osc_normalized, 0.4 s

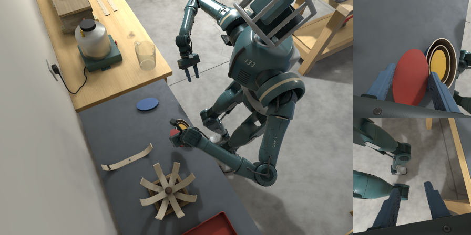R 273 -166 76, -13 55 -83, 97 25 1, 40. L 466 158 93, 14 -52 -84, -97 -25 0, 55. Base. Camera 601 628 1093, -14 -49 -86, -96 29 -1

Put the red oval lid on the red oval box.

[0.000, 0.000, 0.000, 0.000, 0.000, 0.000, 0.27, -0.247, -0.280, -0.029, -0.008, 0.008, 0.032, 0.07, 0.000, 0.000, 0.000]
